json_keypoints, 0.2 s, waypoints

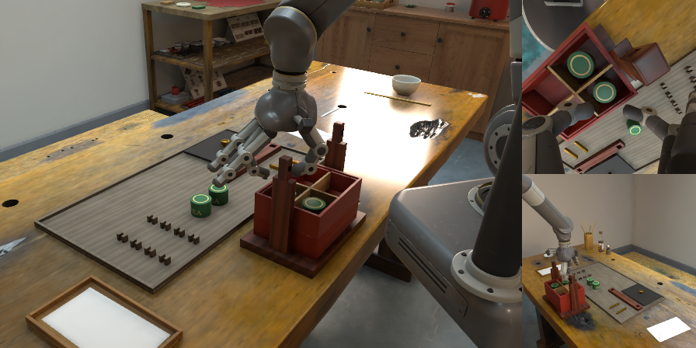R 354 277 140, 0 3 -100, 4 100 3, 42, tips 0 -34 158, 30 124 157, 0 31 161, -30 124 157. Base. Camera -400 562 567, 84 -27 -47, -29 -96 4
{"arm": {"points": [354.0, 272.4, 259.4, 352.6, 245.4, 138.4, 355.2, 307.8, 140.6], "thumb": [0.0, -34.3, 158.3], "index": [30.3, 124.4, 157.2], "middle": [0.0, 31.5, 160.6], "ring": [-30.3, 124.3, 157.3]}, "base": [0.0, 0.0, 0.000]}

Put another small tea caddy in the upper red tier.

{"arm": {"points": [384.3, 290.9, 258.3, 376.9, 265.0, 137.3, 393.4, 325.0, 139.5], "thumb": [0.0, -34.4, 158.4], "index": [30.3, 125.0, 156.7], "middle": [0.0, 31.6, 160.5], "ring": [-30.3, 123.9, 157.6]}}
